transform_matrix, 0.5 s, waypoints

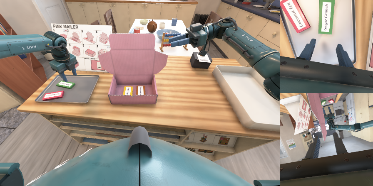R 595 -149 1076, -1 97 -26, -100 -1 2, 35. L 579 401 892, 9 24 -97, 91 -41 -2, 54. Base. Head 0 48. Camera 108 0 1273, 67 0 -74, 0 -100 0
right matrix: -0.018 -1.000 -0.015 0.595 -0.259 -0.010 0.966 -0.149 -0.966 0.021 -0.259 1.076; gripper: 0.035
left matrix: 0.400 0.912 0.086 0.579 0.882 -0.409 0.236 0.401 0.251 -0.019 -0.968 0.892; gripper: 0.054
base: 0.000 0.000 0.000
head: -0.001 0.839

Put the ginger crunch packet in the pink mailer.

right matrix: -0.018 -1.000 -0.015 0.595 -0.259 -0.010 0.966 -0.149 -0.966 0.022 -0.259 1.076
left matrix: 0.268 0.962 0.051 0.595 0.929 -0.272 0.251 0.445 0.255 -0.020 -0.967 0.884
